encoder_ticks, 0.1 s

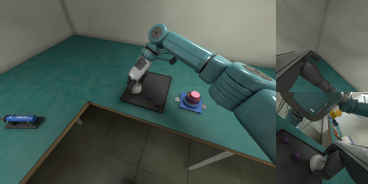R joints 98 -1 -74 46 112 -89 -98, 562 56 48, 11 17 -98, -78 62 2, 33, tips 15 12 124, 15 77 125, 6 44 70. L joints 153 42 -84 117 74 -98 144, 531 153 432, 69 -45 -56, -57 -82 -4, 96, tips 15 12 123, 21 -106 124, 4 -106 125. Torso joints 158. Base. Camera 215 8 407, 66 7 -75, 10 -99 0
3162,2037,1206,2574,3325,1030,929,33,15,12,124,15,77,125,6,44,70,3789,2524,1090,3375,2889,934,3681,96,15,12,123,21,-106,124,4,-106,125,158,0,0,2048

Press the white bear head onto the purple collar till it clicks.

3215,2062,1207,2611,3364,1012,979,18,15,22,124,15,67,124,6,44,67,3790,2523,1091,3374,2890,933,3680,96,15,12,123,21,-106,124,4,-106,125,157,0,0,2048
